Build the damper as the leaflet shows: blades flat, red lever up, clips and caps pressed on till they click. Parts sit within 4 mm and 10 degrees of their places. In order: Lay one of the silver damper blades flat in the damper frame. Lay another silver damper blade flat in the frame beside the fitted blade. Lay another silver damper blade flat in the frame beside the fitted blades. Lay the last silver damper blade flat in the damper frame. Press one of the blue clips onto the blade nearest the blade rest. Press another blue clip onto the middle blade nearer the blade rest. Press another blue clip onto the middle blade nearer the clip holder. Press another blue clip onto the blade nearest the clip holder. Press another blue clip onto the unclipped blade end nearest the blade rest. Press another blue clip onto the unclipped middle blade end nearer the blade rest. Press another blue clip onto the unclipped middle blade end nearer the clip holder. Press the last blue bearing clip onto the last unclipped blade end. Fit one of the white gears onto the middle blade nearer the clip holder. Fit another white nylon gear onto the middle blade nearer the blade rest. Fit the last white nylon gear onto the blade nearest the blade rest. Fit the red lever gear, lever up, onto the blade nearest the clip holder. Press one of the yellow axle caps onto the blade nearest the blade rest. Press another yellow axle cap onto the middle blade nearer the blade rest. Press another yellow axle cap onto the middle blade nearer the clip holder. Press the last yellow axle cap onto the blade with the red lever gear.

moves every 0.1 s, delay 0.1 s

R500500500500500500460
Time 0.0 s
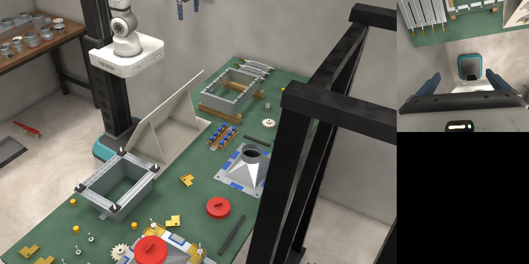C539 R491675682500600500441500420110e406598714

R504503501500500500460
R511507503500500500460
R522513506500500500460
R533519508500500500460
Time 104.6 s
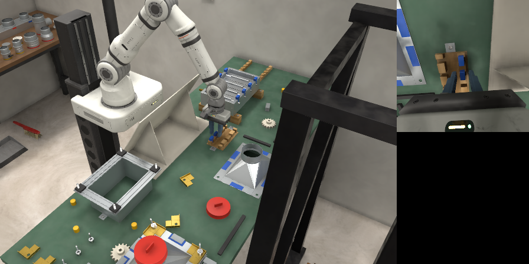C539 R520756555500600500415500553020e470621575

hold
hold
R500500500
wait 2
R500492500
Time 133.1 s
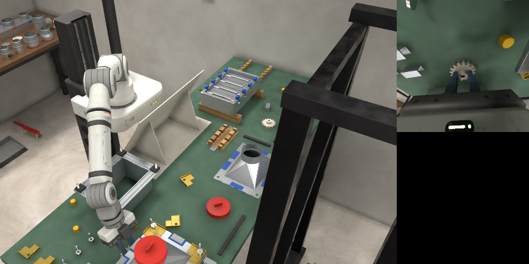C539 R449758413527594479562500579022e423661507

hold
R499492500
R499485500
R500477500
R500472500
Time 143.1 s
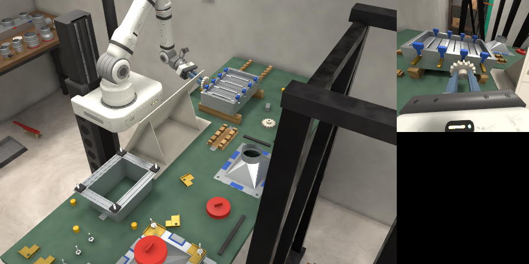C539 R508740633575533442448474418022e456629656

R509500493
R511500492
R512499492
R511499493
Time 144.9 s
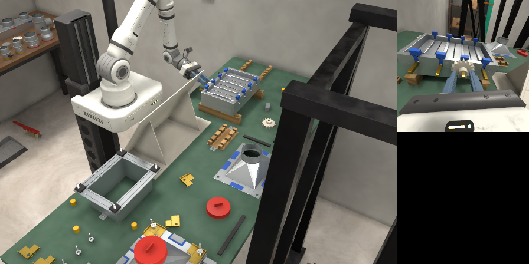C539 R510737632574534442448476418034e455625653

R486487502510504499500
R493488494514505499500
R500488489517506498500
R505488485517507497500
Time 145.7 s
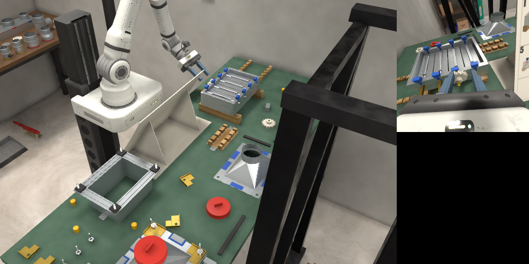C539 R511726624568554450433517427040e445609629

R517485482516507494500
R518485482516508494500
R519486481516508493500
R520487482516508493500
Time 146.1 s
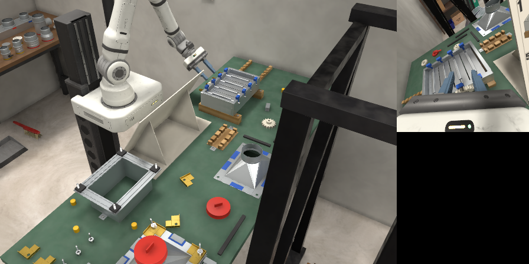C539 R518721617567559455429536440040e441605620

R521488481515508494500
R522490481515508494500
R522492482516508494500
R523494482516508494500
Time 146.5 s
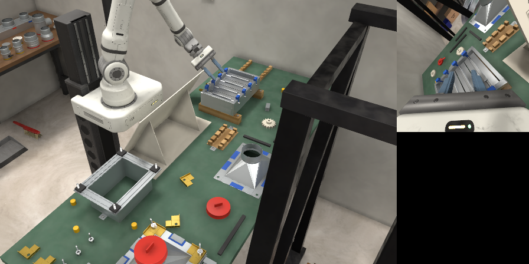C539 R528716608568563462427557463040e439603611

R523496482516508495500
R524499483517507496500
R525501483517507496500
R525503484517508497500
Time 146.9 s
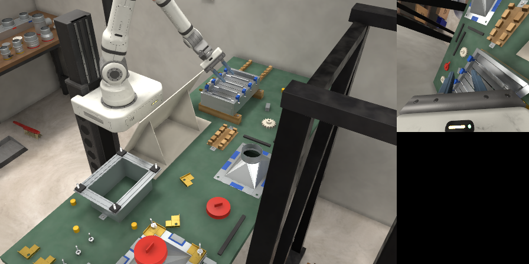C539 R539715601568568471427567487040e442603606

R525505485517508498500
R524508487517507499500
R523510487517507499500
R523511489517507500500
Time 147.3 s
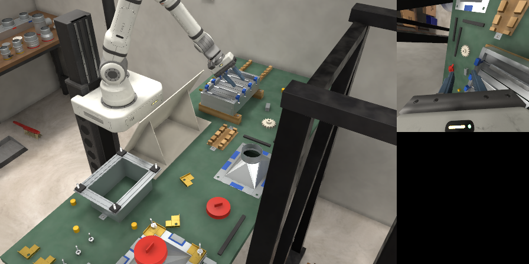C539 R550719595566573481428568513040e450606602

R523512490517507501500
R523514491517507502500
R522515491517507503500
R521516492517507504500
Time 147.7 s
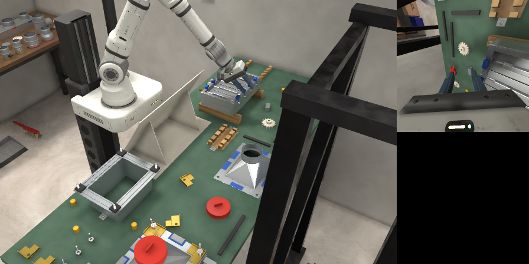C539 R558724592562578492428561534040e457609599

R520516493517507504500
R520516493517507505500
R520516492517507506500
R520516491516507506500
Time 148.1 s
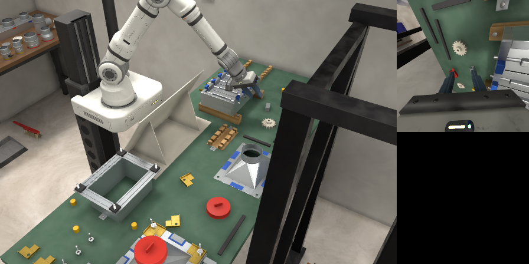C539 R567731589556583506429544556040e468616593

R520516491516507507500
R520517490515508508500
R519518488515508508500
R519518488514507508500
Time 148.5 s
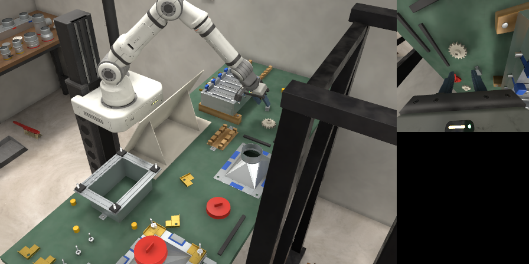C539 R577740584546586522434518573040e481628585

R517517489512507508500
R513517491509506506500
R508516494506503504500
R504513497
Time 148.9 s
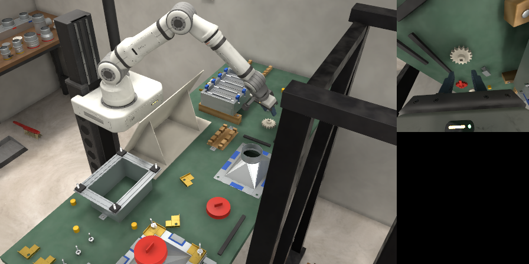C539 R582746580540587530438501579040e488636581

R502509499500501500500
R500505500
hold
hold
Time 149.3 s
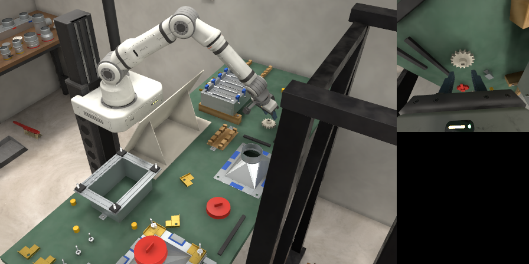C539 R583750580540587530439500579040e490640579

hold
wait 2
R499507500
R499515500
R499518500
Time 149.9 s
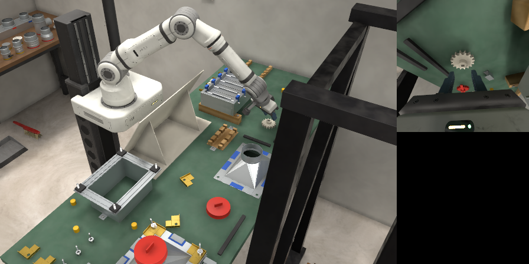C539 R583753580540587530439500579040e491641579

R499515501
R499508501
R500503500
hold
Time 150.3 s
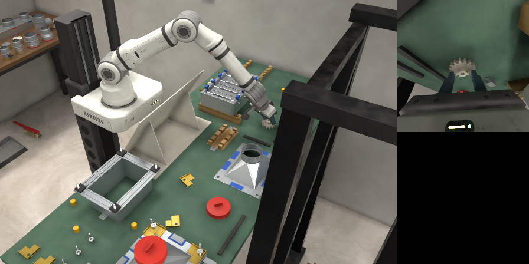C539 R583757580540587530439500579040e493644579

R500500500500500500460
hold
hold
hold
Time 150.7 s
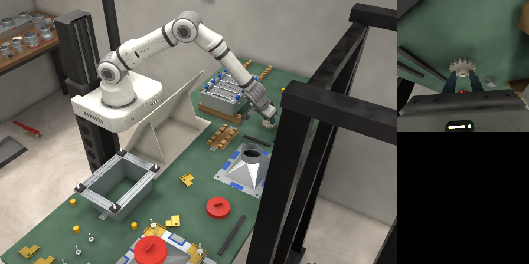C539 R583757580540587530439500579026e493644579

hold
hold
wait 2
R499491500
R498482501500499500500
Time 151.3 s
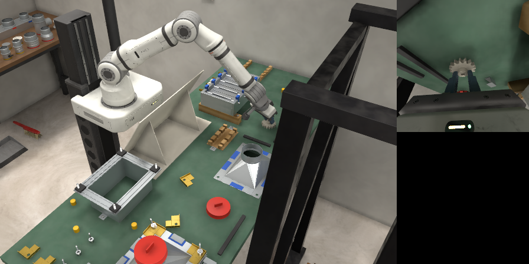C539 R583756580540587530439500579022e492643579

R491471504496497498500
R484465508492495495500
R478463513489494493500
R475466515487492492500
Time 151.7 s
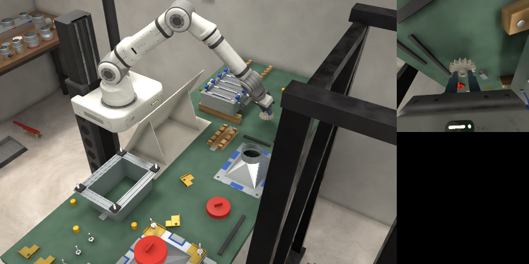C539 R578744582543587526435510576022e486634582

R474469514486491492500
R475471513485491492500
R476473512485492492500
R477475512485492492500
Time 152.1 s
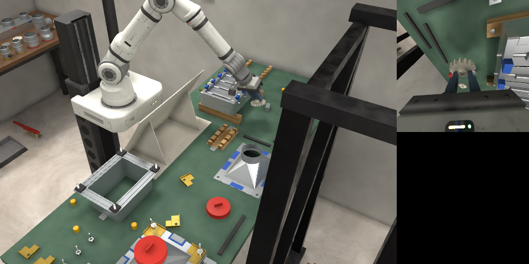C539 R566730588553584512429536560022e468616591

R478475511484492492500
R478475512484492493500
R478475513484492493500
R478477514484492494500
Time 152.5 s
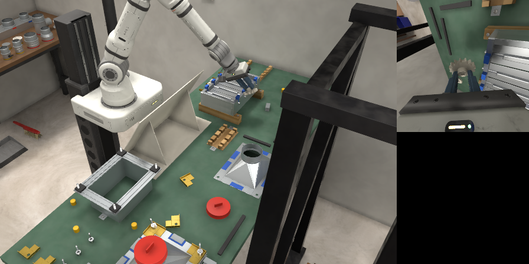C539 R556719593562578499428557541022e454608597

R478479516484492494500
R477481518484492495500
R475483520484491496500
R475486523484491496500
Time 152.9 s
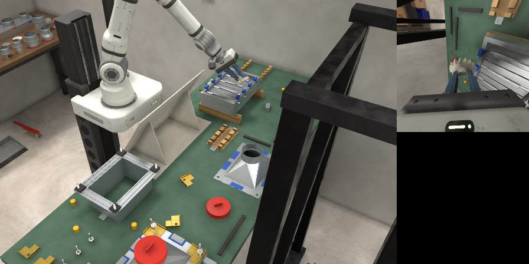C539 R546711601569571490430570516022e440602602

R475491526484491497500
R474495529484490499500
R473500530484490500500
R473504531484490501500
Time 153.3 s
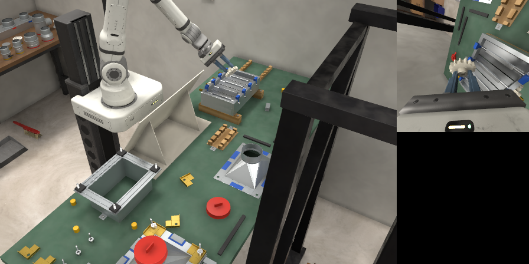C539 R534708613574566484433573488022e431600605

R474509532484490503500
R474513532485490504500
R474518531485490505500
R475521530485490505500
